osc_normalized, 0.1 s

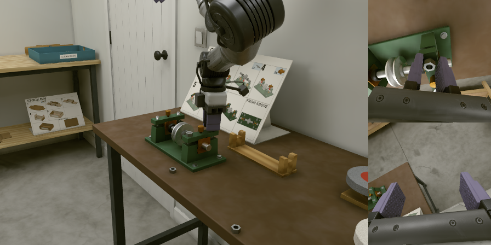R 593 -162 454, 25 72 -64, 94 -34 -1, 94. L 26 6 106, 0 0 -100, -92 40 0, 24. Base. Camera -651 594 437, 76 -55 -34, -58 -81 2

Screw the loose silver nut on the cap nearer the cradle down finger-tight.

[0.000, 0.000, 0.000, 0.000, 0.000, 0.000, -1.00, 0.000, 0.000, 0.000, 0.000, 0.000, 0.000, 1.00, 0.000, 0.000, 0.000]
